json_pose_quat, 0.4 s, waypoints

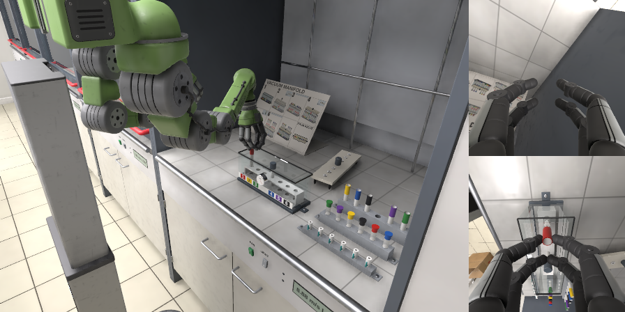R 558 58 155, 1 -24 -97, 100 5 0, 11, tips 18 -12 147, 18 15 146, -18 7 144, -18 -7 144. L 509 443 266, 37 21 -91, -50 87 -1, 29, tips 18 22 147, 18 -23 146, -18 -22 146, -18 22 146. Base. Camera -170 -800 695, 53 72 -46, 80 -60 -1
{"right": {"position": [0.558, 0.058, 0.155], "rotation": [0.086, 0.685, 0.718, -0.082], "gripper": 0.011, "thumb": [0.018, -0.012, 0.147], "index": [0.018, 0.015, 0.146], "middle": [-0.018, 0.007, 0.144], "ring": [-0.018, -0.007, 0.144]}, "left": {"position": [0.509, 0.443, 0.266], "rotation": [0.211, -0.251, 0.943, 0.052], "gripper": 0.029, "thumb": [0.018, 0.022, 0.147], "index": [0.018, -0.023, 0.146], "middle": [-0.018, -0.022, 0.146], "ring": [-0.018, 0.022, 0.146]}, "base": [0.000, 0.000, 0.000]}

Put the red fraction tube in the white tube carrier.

{"right": {"position": [0.558, 0.057, 0.127], "rotation": [0.089, 0.682, 0.721, -0.081], "gripper": 0.000, "thumb": [0.018, -0.005, 0.143], "index": [0.018, 0.004, 0.142], "middle": [-0.018, 0.004, 0.143], "ring": [-0.018, -0.004, 0.143]}, "left": {"position": [0.509, 0.442, 0.266]}}
